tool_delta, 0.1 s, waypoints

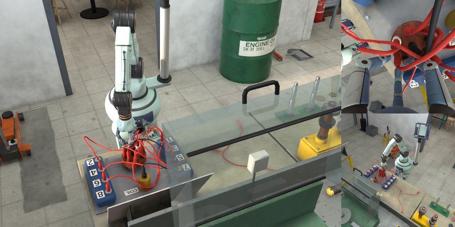R -237 1146 1295, 1 100 0, -55 0 -84, 35, tips 0 -27 147, 16 21 146, -21 12 147. Base. Camera 1280, -2 60 80, 100 3 0

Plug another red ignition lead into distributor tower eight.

R504498499499499485503t500502500i513493502m499501500 B500500501
